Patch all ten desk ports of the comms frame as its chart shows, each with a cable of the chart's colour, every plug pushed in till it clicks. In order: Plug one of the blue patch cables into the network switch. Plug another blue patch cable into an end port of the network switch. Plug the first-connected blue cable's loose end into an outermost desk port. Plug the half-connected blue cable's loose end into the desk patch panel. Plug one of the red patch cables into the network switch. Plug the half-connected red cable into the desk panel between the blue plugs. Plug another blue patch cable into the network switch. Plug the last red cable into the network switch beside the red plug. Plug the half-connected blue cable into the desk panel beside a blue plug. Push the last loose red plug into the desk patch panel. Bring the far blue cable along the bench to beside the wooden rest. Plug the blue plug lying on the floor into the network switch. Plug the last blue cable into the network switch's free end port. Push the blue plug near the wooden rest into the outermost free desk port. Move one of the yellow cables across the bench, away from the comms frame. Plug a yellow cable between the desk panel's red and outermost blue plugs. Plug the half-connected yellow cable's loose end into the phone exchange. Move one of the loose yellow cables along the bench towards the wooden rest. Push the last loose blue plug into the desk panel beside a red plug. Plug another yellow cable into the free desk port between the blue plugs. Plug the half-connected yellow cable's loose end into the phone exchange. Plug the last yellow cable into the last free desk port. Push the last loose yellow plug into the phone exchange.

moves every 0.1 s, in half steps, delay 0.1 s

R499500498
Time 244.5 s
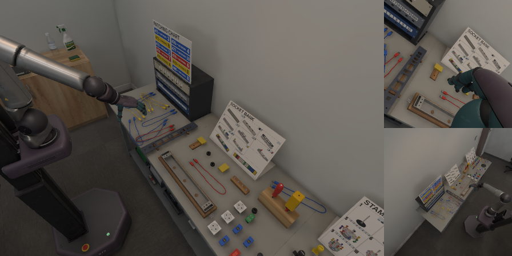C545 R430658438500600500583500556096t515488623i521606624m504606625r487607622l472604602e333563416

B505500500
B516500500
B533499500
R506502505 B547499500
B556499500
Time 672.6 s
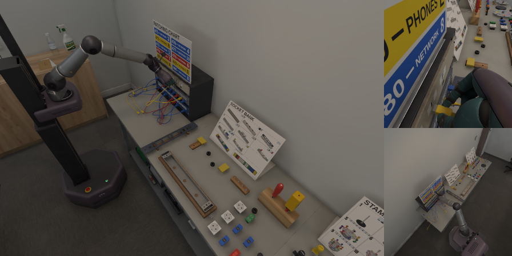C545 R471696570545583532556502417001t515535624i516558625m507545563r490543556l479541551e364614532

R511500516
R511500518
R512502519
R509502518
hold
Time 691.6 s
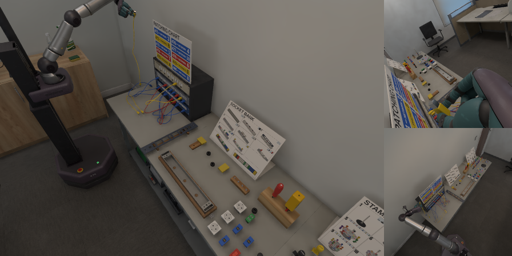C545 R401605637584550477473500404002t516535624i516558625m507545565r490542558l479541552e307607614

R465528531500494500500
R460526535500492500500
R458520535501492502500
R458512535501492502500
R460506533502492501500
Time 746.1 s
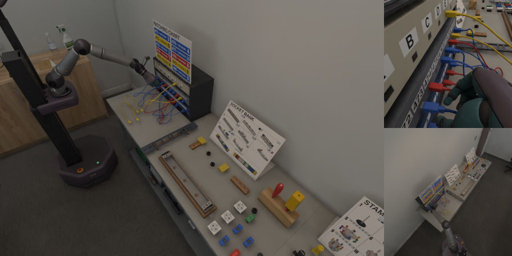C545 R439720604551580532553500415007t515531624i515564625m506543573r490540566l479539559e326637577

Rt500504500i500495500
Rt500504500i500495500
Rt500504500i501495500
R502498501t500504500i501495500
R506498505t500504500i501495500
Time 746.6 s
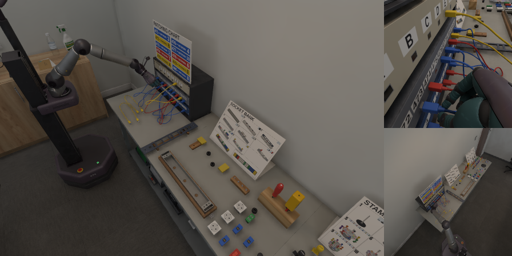C545 R439720604551580532553500415000t515537624i516557626m506543574r490540566l479539559e326637577

R507498508t500501499i500498499
R507498510t501507498i501491497m500500499r500500499l500500499
R508498512t502513496i502486495m501500497r500500497l500500497
R508498514t503516495i503483494l501500497
R509500518m500500497r500500497
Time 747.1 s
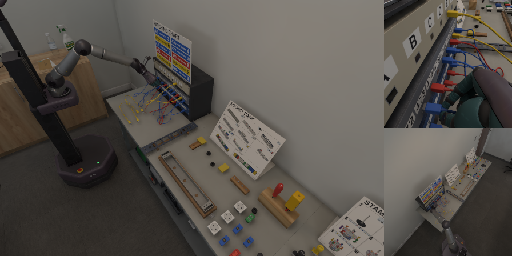C545 R440720605551580532553500415000t512540624i516556626m506543572r490540564l479539557e327638577

R511500522m500500497r500500497l501501497
Rm500500497
Rm500500497r500500497l500500498
Rm500500497r500501497l500500498
hold
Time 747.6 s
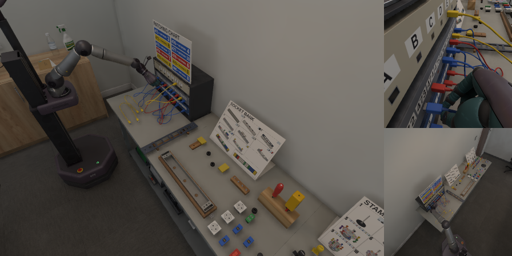C545 R440720605551580531552500414000t511541624i516557626m506543567r490540560l479540554e328639578

Rm500500497r500501497l500501498
hold
R508498521
R509498522m500501498r499501499l500501499
R507496525
hold
R505496526
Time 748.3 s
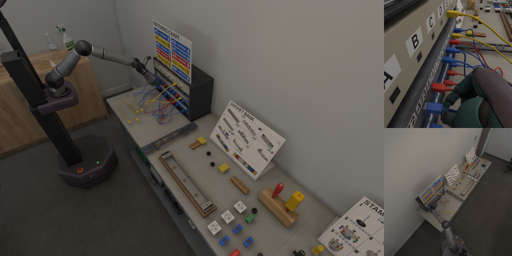C545 R440720605551580530552499414000t511541624i516557626m507545563r490542556l478541551e328639578

R505496526
hold
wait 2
R502500508502498499500t504510496i503483494m500500501r500501500l500500501
R502500499500500500500t503501499i501493497m500499505r501499502l501498502
Rt503491500i500504498m500499509r500499505l501498505
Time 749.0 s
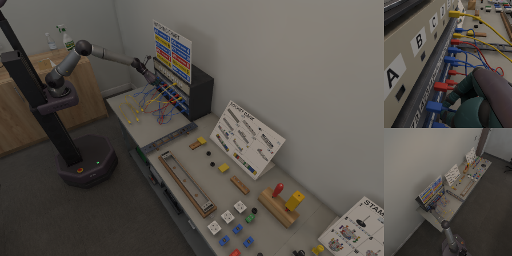C545 R440720606551580531552500414000t513541624i516557627m507545563r490542556l478541551e328639578

R500498500t502488501i499508499m500499506r500498508l501498507
R490484495t502488501i499509500r500499507
R477468486500500500500i499507500m500500502l500500503e476472497
R464454475500504500500t500498500i500502500r500500502
R455450474500508500500t500501500m500500502l500500501
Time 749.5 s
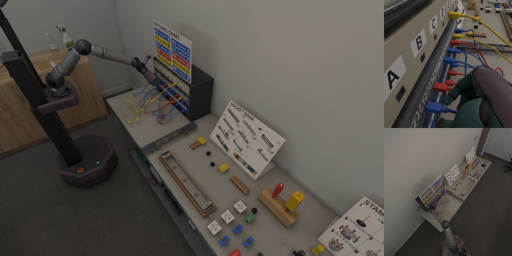C545 R439718606551580531552499414012t515527624i515566625m507543571r490540565l479539559e326637578

R454460472500514500500i500499500m499500502
R458472471500518500500i500499500
R466486477500518500500
R474492483500516500500
R484496488
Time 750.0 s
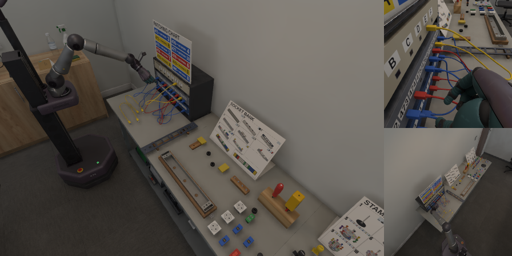C545 R431711600554580526543499410011t515528624i515566625m506543574r490540566l479539559e318629577

hold
R497498497500502500500
hold
hold
R487502491500508500500t500505500i500496500
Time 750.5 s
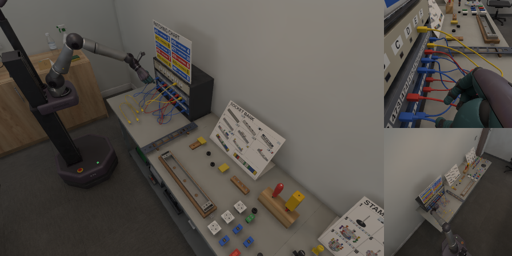C545 R429710598555580523539499408011t515528624i515566625m506543574r490540566l479539559e317629577

R474504483500518500500
R459508473500530500500t500505500i500496500
R451510468500538500500t499505500i500495500
R448516463500542500500
R447518461500544500500t500504500i501495500
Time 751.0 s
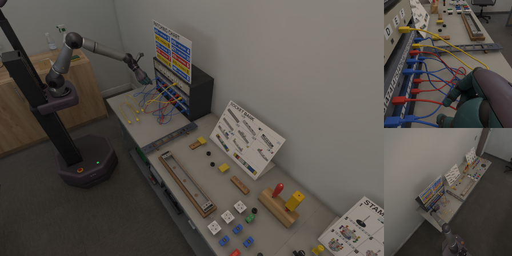C545 R423712593559580513522500402001t515535625i516560625m506543574r490540566l479539559e316628580

R447522461500544500500t501503499i501497499
R447522461500546500500t501508498i501493498m500500498r500500498l500501499
R447522461500546500500t500502499i500498499m501500500r500500499l501500500
R447520461500546500500t500506498i500494498m500500499r500500498l501500499
R446522459500544500500t501510496i502490496m500500497r500500497l501500497
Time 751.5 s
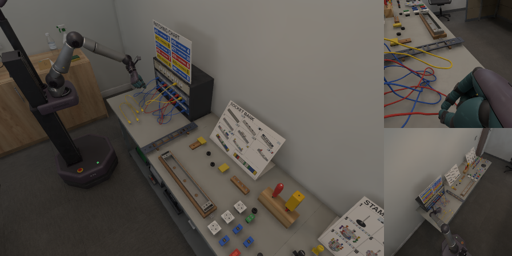C545 R413716585560580495492500400000t515541623i517554624m506543573r490540565l479539559e316628582

R447522461500544500500t501511496i502490496
R447522461500544500500t500502500i500498500m500500497r500500497l501500497
R449520461500546500500t500499500i499501500m500500497r500500497l500500498
R451524460500546500500m500500497r500501498
R453530462500546500500t500496501i500502501m500500505r500501504l499501504
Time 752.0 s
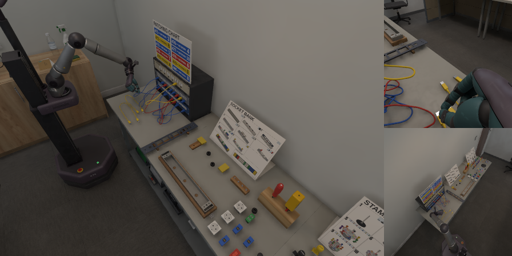C545 R401721576556579476460500408000t515541623i516554624m506544569r490540561l479539555e318630584

R459542466500544500500t500497501
R464552471500542500500
R475568480500538500500r500500502l500500501
R486576487500532500500m500500501
R494576493500526500500r500499501l501499500
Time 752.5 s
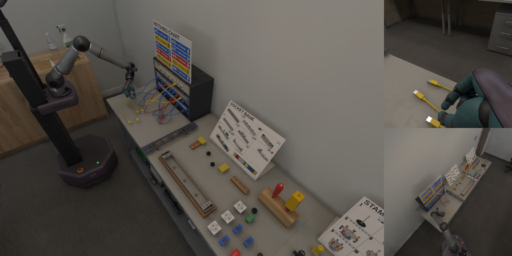C545 R392731569545579459433500426000t515538624i516556625m506543574r490541565l478540559e324636584

R499570496500520500500l501499501
R499558498500514500500
R502544499500510500500
R500526500
hold
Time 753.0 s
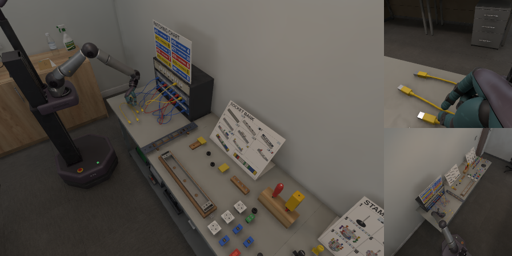C545 R392745568539579453422500437000t515538624i516556625m506543574r490540566l479539560e332647586

hold
hold
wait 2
R501502498500502500500t500491500i499509500
R505506494
R507510494i499507500
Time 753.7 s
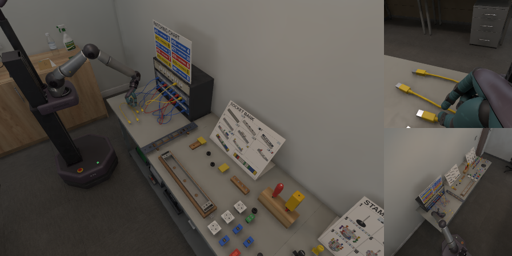C545 R392747568538579452422500438000t515536624i516558625m506543574r490540566l479539560e333649586

R508512491
R511520486
R515528479
R516534477
R514534477
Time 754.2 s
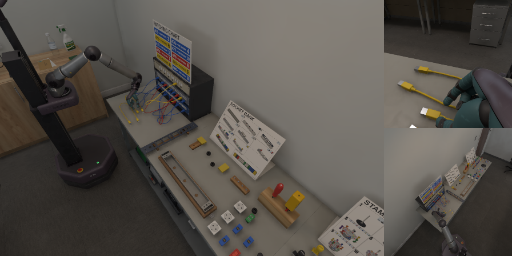C545 R394750566537579452421500438010t515529624i515564625m506543575r490540566l479539560e335652586

R512528484
R509522487
hold
hold
hold
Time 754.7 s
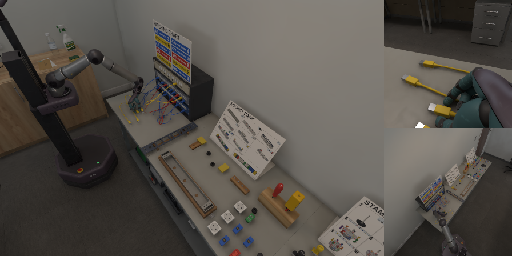C545 R397756562538579452421500438009t516530624i516564625m506543575r490540566l479539560e338657585

Rt499504500i500496500
hold
Rt499504500i500495500
Rt499504500i500495500
Rt499504500i500495500
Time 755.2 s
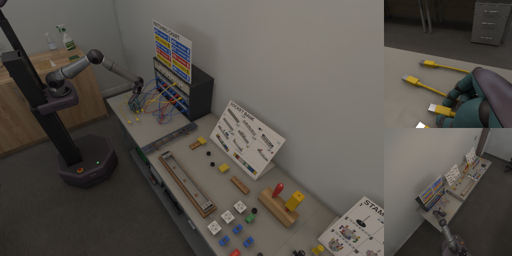C545 R397756562538579452421500438004t516533624i516560626m506543575r490540566l479539560e338657585

Rt499502499i500497499
Rt500507498i502492497m500500498r500500498l500500498
Rt500513496i502487495m500500497r500500497l500500497
Rt500515495i502486495m500500497r500500497l501500497
Rt500515495i502485495m500500497r500500497l501501497
Rm500500497r500500497
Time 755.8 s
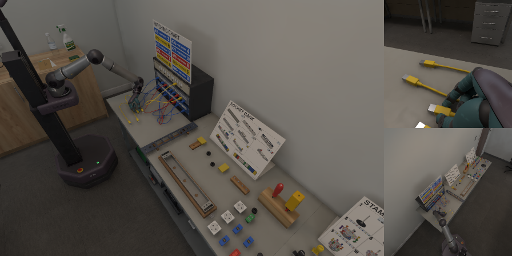C545 R397756562538579452421500438002t516534624i516558625m506544572r490540563l479539557e338657585

Rm500500497r500500497l500500498
Rm500500497r500500497l500500498
hold
R498498499m500500497r500501498l500501498
R498484499
R498462501m500500497r499501498l500501498
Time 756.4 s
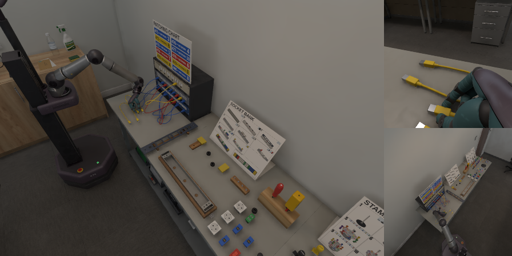C545 R397756562538579452421500438002t516534624i516558626m506544566r491540558l479540553e338657585

R500430506500490500500t500510497i502490496m500500497r499501498
R501408516500480500500t500506498i501494498m500501498l500501499
R501392525501468502500r500502500
R503386532502462501500m500500501l500500501e438414503
R509392537501456502500r500501501
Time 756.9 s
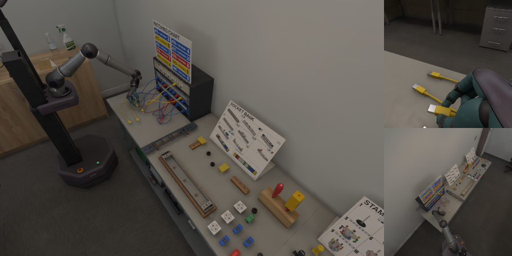C545 R398740565543580457430500429003t515533624i516558626m506545563r490542556l478542551e332646584

R514404540500454500500
R519422544500454500500
R524434545500454500500
R529446548500454500500
R531454549500454500500
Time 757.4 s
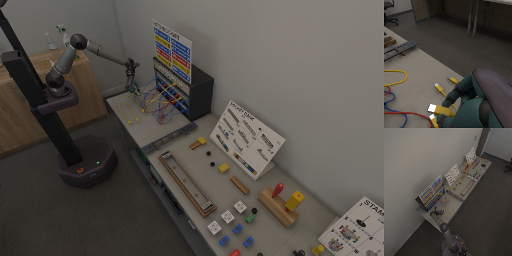C545 R402721575554580475458500409003t515533624i516558626m507544564r490543557l478541552e320632584

R534460551500454500500
R536464552501452502500
R538466551500452500500
R540468551500454500500
R538468551502454499500t501508498i501493498
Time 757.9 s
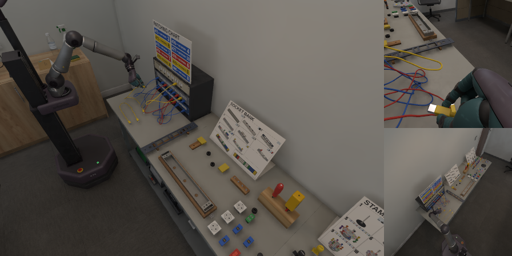C545 R410713587559581494491499400003t515533624i516558626m507544564r490543557l478541552e315627583

R538470551502454499500t501507498
R540474551500454500500
R540482553500454500500t501508498i501492497
R542496552500454500500t501507499i501493498
R541514548500456500500t501508498i501492497
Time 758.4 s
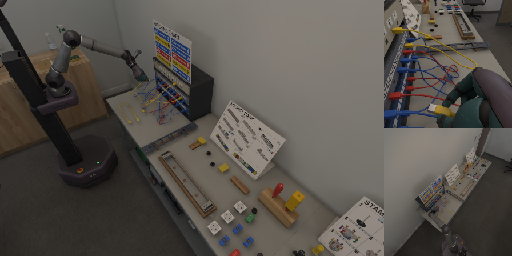C545 R419708600557581515525500403003t516534624i516558625m507544564r490543557l478541552e313626581

R538534545500462500500t501510497i501491497m500500499r500500499l500500499
R535548540502470499500t501512496i502489496
R533550536501478498500t501513496i502487496
R534540530501486498500t501514495i502486495m500501499r500501499
R530526525t501512496i502487496
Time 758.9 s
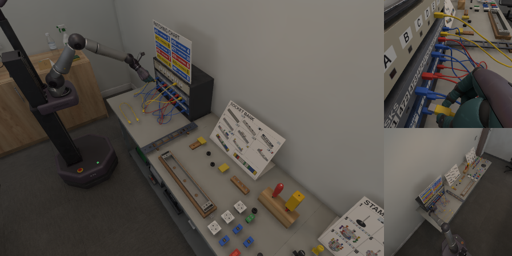C545 R428716610552581528548500412002t516534624i516558626m507545563r490543556l478541551e319630580

R524514518t500507498i501492498
Rt500506499i501493498m500500501
R505502503m500499501r500499501l501500501
hold
Rt501507498m500500501
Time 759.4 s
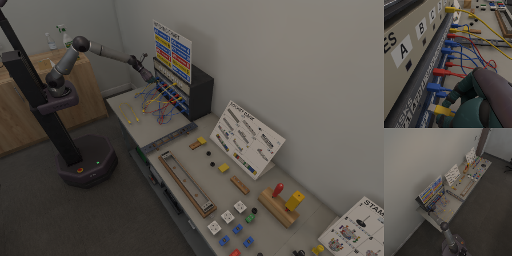C545 R432719613552581529550500413003t516533625i516558626m507545564r490543557l478541552e323635582

hold
R498498499
hold
hold
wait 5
R506498505497494505500
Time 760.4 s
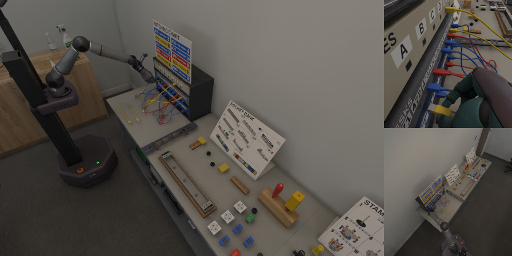C545 R432719613552581529550500413003t516534625i516558626m507545564r490542557l478541552e323635582

R513498509495490510500
R516498512496490509500
R514498511
R510498507
R508498506
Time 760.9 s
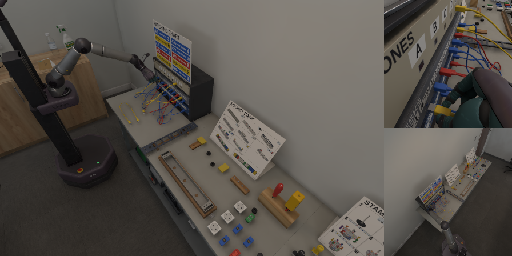C545 R434719615546583530554500416003t516534625i516558626m507545564r490542557l478541552e325637581

R506496505
hold
hold
Rt500508497
Rt500507498
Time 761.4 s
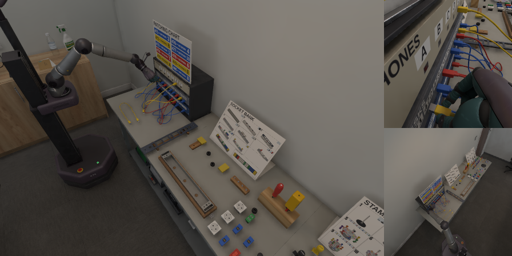C545 R435719615546583530554501416003t516534625i516558626m507545564r490542557l478541552e326638581

hold
hold
Rt501511497i502489496
Rt501514495i502485494
Rt501515495m500500499l500500499
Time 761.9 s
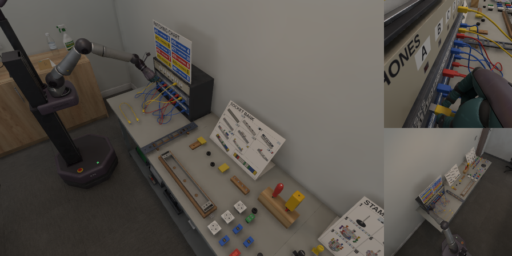C545 R435719615546583530554501416003t516534624i516558626m507545564r490542557l478541552e326638581

Rr500501499
R501498502
R504498505m500500499
R507498508
R508498512t502518494i503482493
R510498512t503521492i504479491
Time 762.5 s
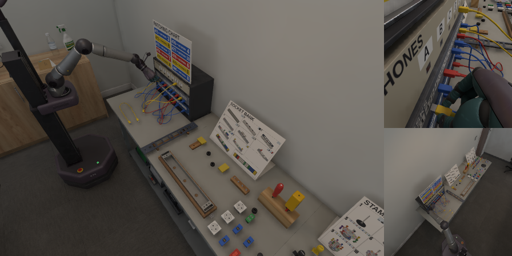C545 R436719616546584530554500416002t515535624i516558625m507545563r490543556l478541551e327638582

R510500512t504524490i505476489
R510500514t504527488i505473487
R511500516t505529487i506470485
R511500518t506530486i506468484
R512500519
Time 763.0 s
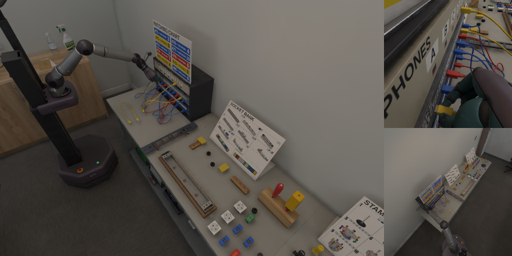C545 R437719617546584529553500415000t513536623i516559626m507545563r490543556l478541551e328640583

hold
R506500515
Rt508528487
hold
Rt506528487
R505502511t505522491i505474489
R504502505500498500500t502508498i502491497
R501502498500500500500t501499500i500501500
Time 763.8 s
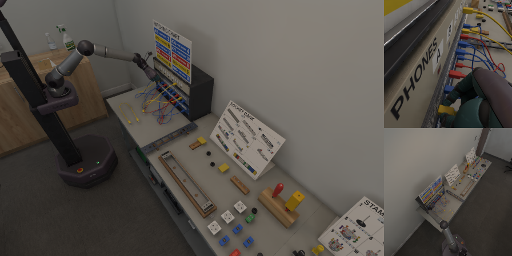C545 R438719618546584529553500415000t512537623i515560626m507545563r490543556l478541551e329641583

Rt501497500i500503500
R498498494t501495500i499504499
R486478487500502500500t502490501i500507499m500498503r500498503l500500503
R470456477500504500500t502492501i500505499m500497505r500499503l500499503
R454440463500512500500i500502500m500500506r500498506l501498506
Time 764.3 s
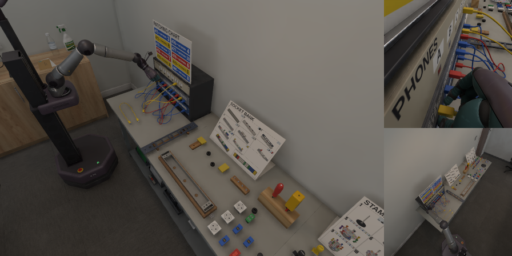C545 R438718617546584529553500415011t513529624i515567625m507544565r490542558l478541553e328641583

R444442452500522500500m500500506r500500504
R443460446501532498500m500500503r499500504l500500503
R449482446501540498500t501500500m499500502r500500502l500500502
R456502448499544498500m499500502r500500502
R459510454499544498500
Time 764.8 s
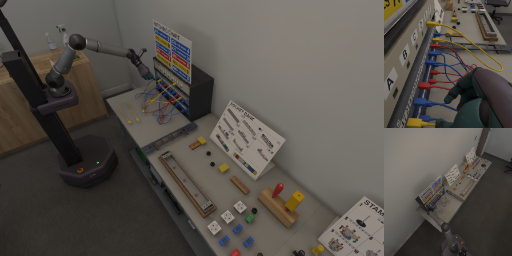C545 R427709606552583520535500406014t515526624i515568625m506543571r490541564l478539558e320631580

R461514453499544498500m500500502r500499501l500500501
R461516453499544498500m500501502r500499501
R463516452499544498500r500499501
R464518454499544498500
R466518454499544498500e509512518
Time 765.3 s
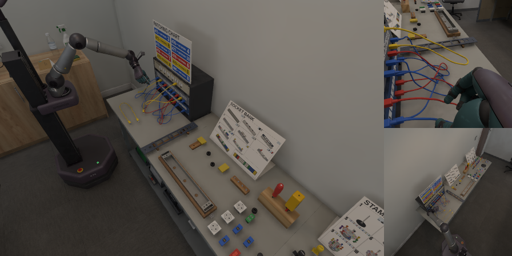C545 R419712596557582501503500400014t515526624i515568625m506543574r490540566l478539559e319631583

R464518454499544498500
R464518454499546498500
R463518452499546498500
R466518454499544498500
R468518453499544498500
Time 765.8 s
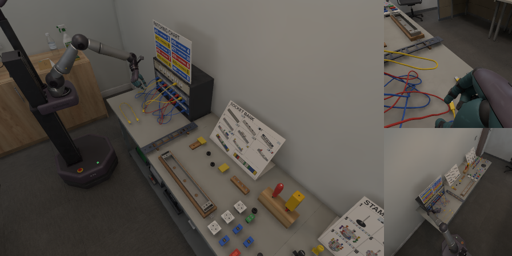C545 R412716585556581482469500405014t515526624i515568625m506543574r490540566l478539560e321633586

R468522453499544498500
R470528455499544498500
R473538458499542498500
R477550463498540501500
R483564470498536501500
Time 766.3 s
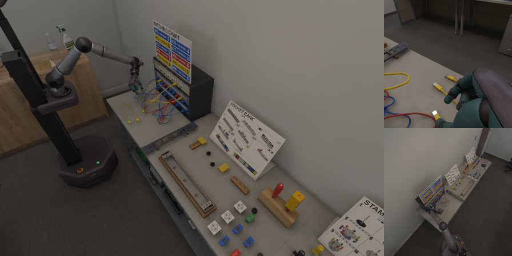C545 R405722575549580465441500419014t515526624i515568625m506543574r490540566l478539559e325638586

R491572478500532500500
R497572484499526498500
R499566490499520498500
R500554492499514498500
R498542494500510500500
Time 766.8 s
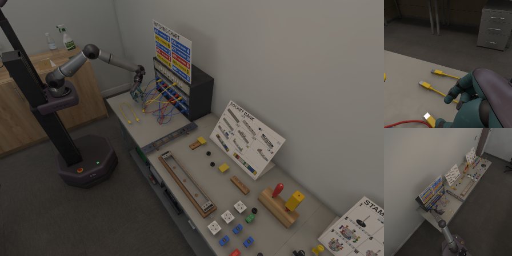C545 R404737571540579455425500434014t515526624i515568625m506543574r490540566l478539559e333649587

R499524496
hold
hold
hold
R502506499500506500500t500503500i500496499
R504514501500514500500t501513497i502487496m500500498r500500498l501500498
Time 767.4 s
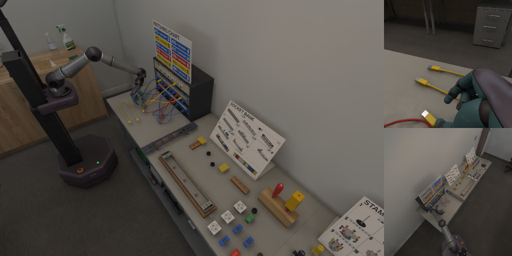C545 R404741570539580453423500436014t515526624i515568625m506543574r490540566l478539560e336653587

R509524502500524500500t500504499i500495499m501500500r499500500l501500500
R511528501500528500500t501513496i502487496m500500498r500500498l500500498
R511532501500530500500t500498501i499503501m500500501r500500501l500500501
R509536502500526500500t501507498i501494498m500500499r500501499l500500499
R506542500499520498500t499491503i498509503m500500502r500500502l500500501
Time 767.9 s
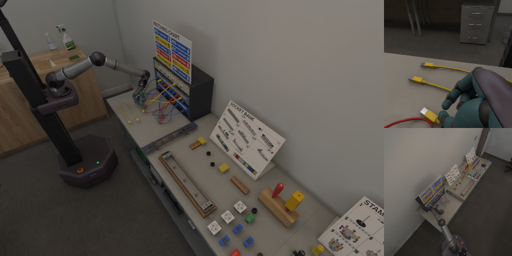C545 R405746571530580448414500449000t516538621i517555622m506543572r490540564l479539558e341664588

R504546499499514498500
R501540498
R501532496
R504518491
R506508484
